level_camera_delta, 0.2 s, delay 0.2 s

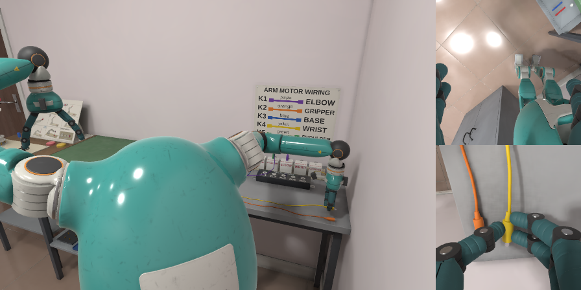R 426 594 863, 1 100 2, 38 -2 92, 4, tips 0 -12 145, 12 10 146, -12 10 146. L -509 274 764, 0 100 0, 91 0 42, 126, tips 0 75 145, 12 -74 147, -12 -74 147. Base. Camera 1453, 0 36 93, 100 1 0

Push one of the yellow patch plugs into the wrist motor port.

R475465578515498494496t500516493i500487494m500487495 L500500500 B500500500
